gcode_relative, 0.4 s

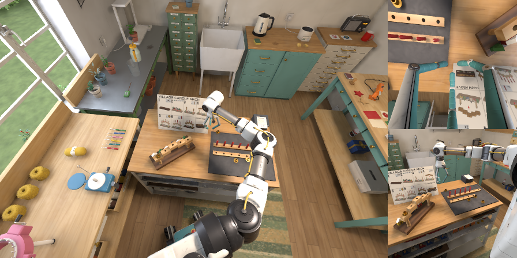R 633 -421 174, 0 2 -100, 83 56 1, 30, tips 0 -21 199, 18 11 200, -18 10 199. Base. Camera 54 -25 1175, 51 -23 -83, -40 -91 1

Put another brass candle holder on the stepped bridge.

G91 G1 X8.2 Y-58.2 Z-63.5
